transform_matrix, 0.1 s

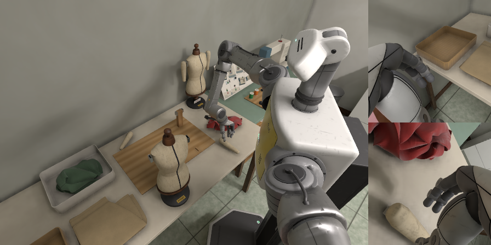R 236 -420 72, -18 36 -91, -47 -85 -24, 50, tips 13 18 134, 26 84 135, 6 84 135, -11 43 71. L 401 464 305, 18 -38 -91, -90 -43 0, 61, tips 12 -13 134, 25 -89 135, 7 -89 136, -11 -44 71. Base. Camera 260 516 1063, 19 -70 -69, -97 -24 -3
right matrix: 0.862 -0.473 -0.183 0.236 -0.387 -0.847 0.364 -0.420 -0.327 -0.243 -0.913 0.072; gripper: 0.050; thumb: 0.013 0.018 0.134; index: 0.026 0.084 0.135; middle: 0.006 0.084 0.135; ring: -0.011 0.043 0.071
left matrix: 0.395 -0.901 0.179 0.401 -0.818 -0.433 -0.379 0.464 0.419 0.003 -0.908 0.305; gripper: 0.061; thumb: 0.012 -0.013 0.134; index: 0.025 -0.089 0.135; middle: 0.007 -0.089 0.136; ring: -0.011 -0.044 0.071
base: 0.000 0.000 0.000

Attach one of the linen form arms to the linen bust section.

right matrix: 0.861 -0.473 -0.185 0.232 -0.386 -0.846 0.367 -0.412 -0.331 -0.244 -0.912 0.050
left matrix: 0.395 -0.901 0.178 0.401 -0.818 -0.433 -0.379 0.464 0.419 0.004 -0.908 0.304; thumb: 0.013 -0.012 0.133; middle: 0.006 -0.090 0.135; ring: -0.011 -0.044 0.072
